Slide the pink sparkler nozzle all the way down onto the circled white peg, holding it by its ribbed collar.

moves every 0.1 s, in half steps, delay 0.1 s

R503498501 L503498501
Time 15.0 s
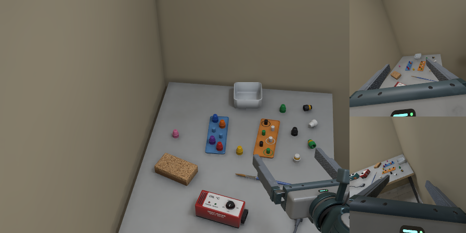C542 R661733542413541529546540579128e767726455 L539702435478524594597513520128e633703347

L503500501
Re498508501 L503506501e500508500
R502498499e496518501 L502514499e500518500
Re493530505 L502524499e500528500
Re490540508 L502532499e500536500
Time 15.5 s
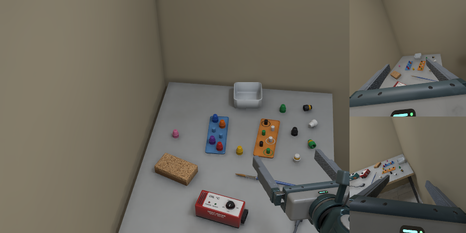C542 R661733541414541529546540579128e767727455 L539704435478524594597513520128e633704347

Re489546511 L503540501e500544500
Re486552514 L503546501e500548500
Re487556516 L503548501e500552500
Re486556518 L503548501e499552498
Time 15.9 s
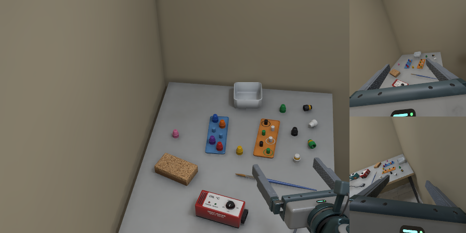C542 R661733541414541529546540579128e764736457 L539712435478524594597513520128e633713348

Re486554518 L503546501e499548498
Re488548518 L503542501e499544498
R503500501e489540517 L502536499e500538500
Re492532514 L502528499e500530500
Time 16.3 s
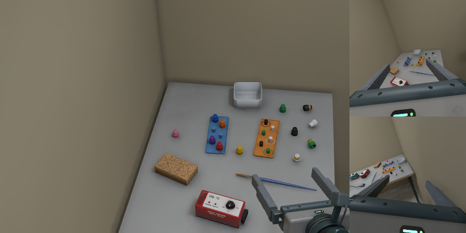C542 R661733541414541529546540579128e762743459 L539719435478524594597513520128e633719347

L502518499e500520500
hold
hold
hold
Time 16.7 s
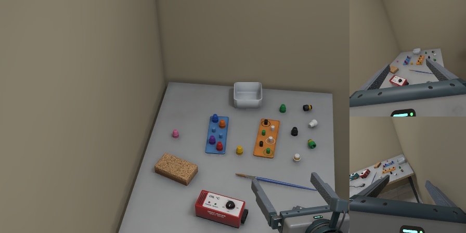C542 R661733541414541529546540579128e761747461 L539722435478524594597513520128e633723347

L493504516497498499500
L482510535494494496500
L466518561491490493500
L453526578486486491500
L444532593482484488500e425508529
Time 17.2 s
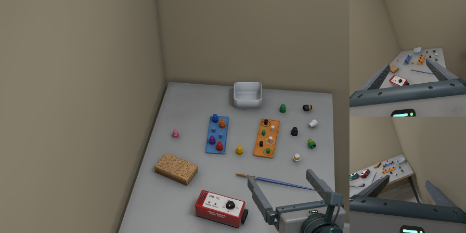C542 R661733541413541529546540579128e761747461 L536723439476527593597512522128e630723348

L437534602482482488500
L434534605482480486500
L433536608482478486488
L433534608480478486500
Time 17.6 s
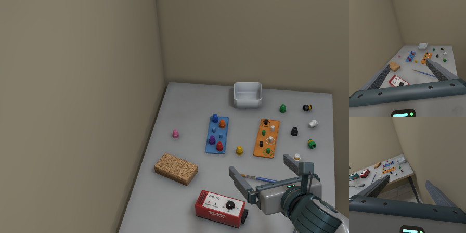C542 R661733541414541529546540579128e761747461 L524730458469539587595506531127e613726357

L433536608480480486488
L432534606480480486500
L431536604480480486488e424528635
L433536603480478486500e446542674
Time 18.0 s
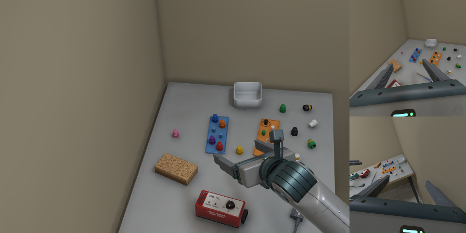C542 R661733542414541529546540579128e761747461 L514736473464549579592503540104e601728369

L434534605482478486488e464546710
L436534606481478484500e476538730
L436536606481480484488e484518738
L438540606479480485500e487496737
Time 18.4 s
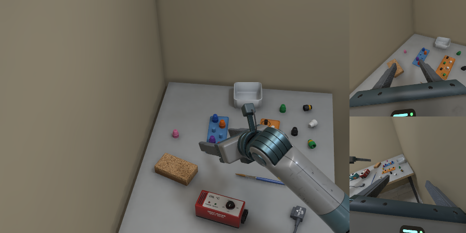C542 R661734542414541529546540579128e761747461 L502742491459560569586501550080e594735399

L439544603479480485488e489476725
L441550601480480486500e483458693
L443558595480480486500e480444673
L449562584482482486500e474440637
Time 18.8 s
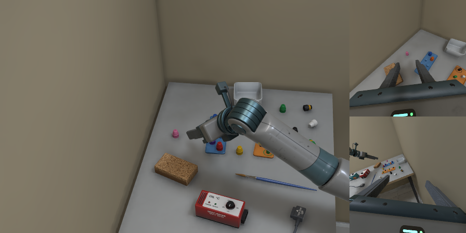C542 R661734542414541529546540579128e761747461 L491749508458571557580499559056e591732436

L457562572482484488500e470440604
L468554555486486491500e470450572
L475542540489488494500e479456557
L485524523e491470544
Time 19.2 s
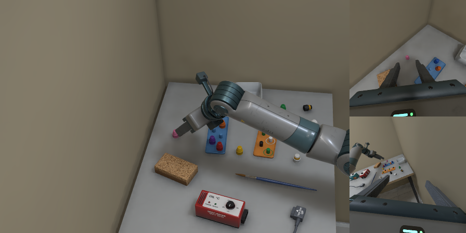C542 R661734542414541529546540579128e761747461 L483760521459579546575499567056e586723455

L495512510e500480534
Le504492520
hold
hold
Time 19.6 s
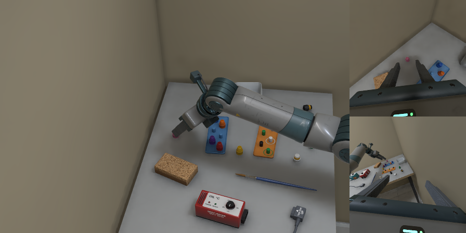C542 R661733542413541529546540579128e762747461 L481763524459581543572500569056e586719461

L502498499
hold
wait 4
L504494499
L506492498
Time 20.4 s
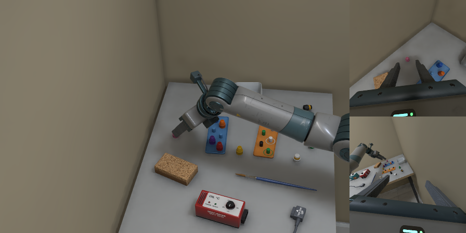C542 R661733542413541529546540579128e762747461 L481764524459581543572500569056e586719461

hold
hold
hold
hold
L492508507
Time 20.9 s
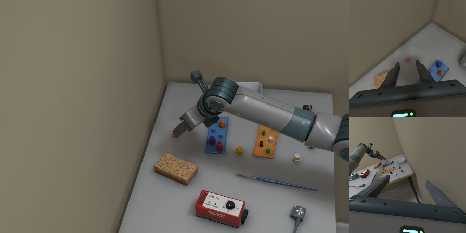C542 R661733542413541529546540579128e762747461 L481763524459581543572500569056e586719461

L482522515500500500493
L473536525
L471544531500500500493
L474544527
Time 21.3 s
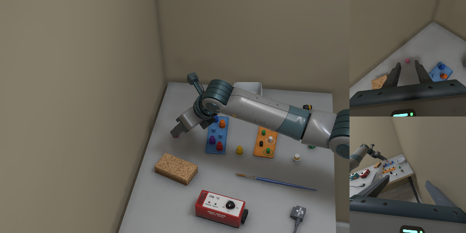C542 R661733542414541529546540579128e762747461 L477769528460581543572500569042e582715463

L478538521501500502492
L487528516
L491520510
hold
